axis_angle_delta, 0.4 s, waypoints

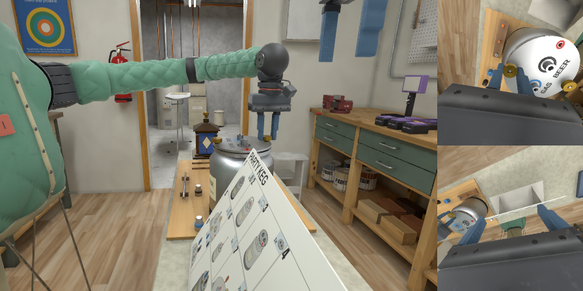R 766 -121 1223, 0 0 -100, 0 -100 0, 110. L 725 204 1020, 0 0 -100, -98 -19 0, 28. Base. Camera 598 -498 1189, -2 96 -27, 100 2 1

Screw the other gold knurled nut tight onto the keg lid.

right position: 0.0 0.0 0.0; rotation: 0.60 -0.80 0.00 0.1
left position: 0.0 0.0 -0.1; rotation: -0.01 0.01 -1.00 34.0; gripper: 0.0
base: 0.0 0.0 0.0
